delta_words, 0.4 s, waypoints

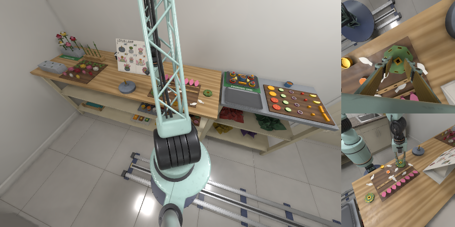R -116 693 762, 0 100 0, -60 0 80, 46. Base. Camera 745, 0 81 58, 100 0 0

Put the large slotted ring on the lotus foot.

R down 3 near 1 close 40
